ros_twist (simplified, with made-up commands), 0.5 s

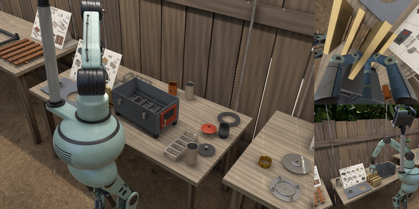R 350 364 834, 1 1 -100, 100 4 1, 9, tips 0 -20 146, 6 7 142, -7 7 142. Base. Camera -800 -964 1902, 65 49 -58, 61 -79 0

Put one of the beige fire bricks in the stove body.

twist: {linear: {x: 0.035, y: -0.049, z: 0.260}, angular: {x: 0.00, y: 0.00, z: -0.03}}
gripper: {position: 0.000}
thumb: {thumb_x: 0.000, thumb_y: 0.002, thumb_z: -0.002}
index: {index_x: 0.004, index_y: -0.003, index_z: 0.002}
middle: {middle_x: -0.006, middle_y: -0.001, middle_z: 0.003}
cmd_vel: {linear: {x: 0.000, y: 0.000}, angular: {z: 0.000}}
